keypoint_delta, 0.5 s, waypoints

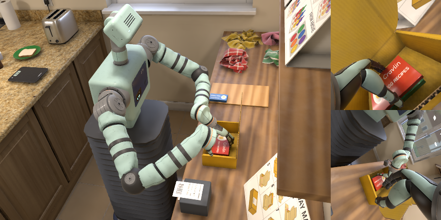R 74 971 899, 26 97 2, -6 0 100, 32, tips 13 17 104, 18 62 105, 4 61 105. L 143 1130 1078, 0 100 0, -97 0 23, 77, tips 13 8 104, 18 -82 106, 3 -83 105. Base. Camera 1162, -7 64 77, 99 11 0

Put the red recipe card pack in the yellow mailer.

R500500500500500504500500495t500500500i500500500m500500500 L500500500495500501504500499t500503499i500497499m500496500
